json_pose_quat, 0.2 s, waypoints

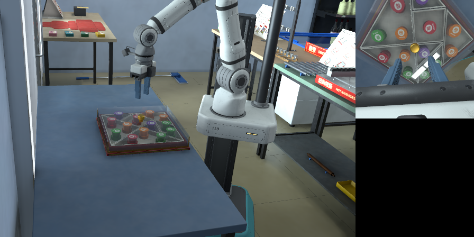R 334 -339 957, 0 0 -100, -95 31 0, 50. Base. Camera 1694 -28 1478, -91 -11 -40, -16 98 9
{"arm": {"position": [0.334, -0.339, 0.957], "rotation": [0.001, 0.588, -0.809, 0.000], "gripper": 0.050}, "base": [0.000, 0.000, 0.000]}

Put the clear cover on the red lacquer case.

{"arm": {"position": [0.334, -0.339, 0.982], "rotation": [0.002, 0.588, -0.809, -0.002]}}
